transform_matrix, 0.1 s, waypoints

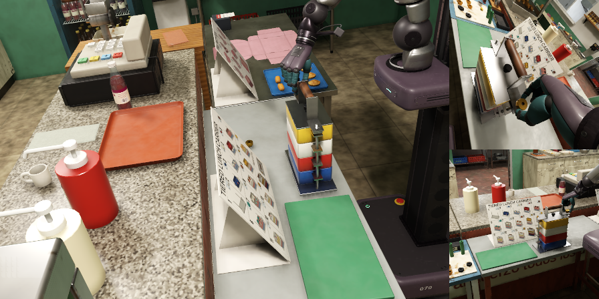R 441 74 252, 0 0 -100, 74 67 0, 15, tips 14 24 124, 15 64 125, 6 45 69, -10 42 62, -21 41 56. Base. Camera 688 1254 872, 1 -83 -56, -99 7 -13
matrix: -0.669 0.743 -0.001 0.441 0.743 0.669 0.003 0.074 0.003 0.001 -1.000 0.252; gripper: 0.015; thumb: 0.014 0.024 0.124; index: 0.015 0.064 0.125; middle: 0.006 0.045 0.069; ring: -0.010 0.042 0.062; little: -0.021 0.041 0.056
base: 0.000 0.000 0.000

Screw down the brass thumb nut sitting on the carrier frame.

matrix: -0.667 0.745 -0.001 0.441 0.745 0.667 0.003 0.073 0.003 0.001 -1.000 0.252; gripper: 0.019; thumb: 0.008 0.022 0.124; index: 0.020 0.066 0.125; little: -0.022 0.041 0.055
base: 0.000 0.000 -0.001
